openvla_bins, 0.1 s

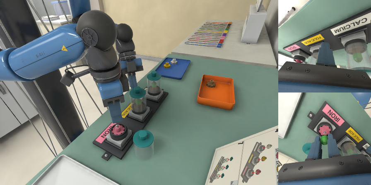R -67 63 418, 7 81 58, -32 -53 78, 20. L -19 -8 600, 19 97 16, 95 -22 21, 0. Base. Camera 403, -7 -81 -58

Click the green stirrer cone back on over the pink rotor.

128 130 130 128 128 128 0 128 128 128 128 128 128 0 128 128 128
